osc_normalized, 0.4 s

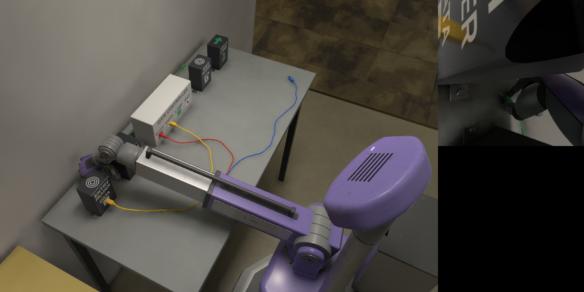R 839 134 16, 21 -34 -92, 70 71 -11, 0, tips 15 38 123, 16 63 122, 6 36 87, -9 31 79, -18 32 71. Base. Camera 38 642 1156, 32 -57 -76, -87 -49 0

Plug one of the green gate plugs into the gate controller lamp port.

[0.000, 0.000, 0.000, 0.000, 0.000, 0.000, 1.00, 0.004, 0.042, -0.019, 0.003, -0.023, -0.006, 0.000, 0.000, -0.014, 0.005, -0.004, -0.012, 0.002, -0.001, -0.008, 0.000, 0.000, 0.000]
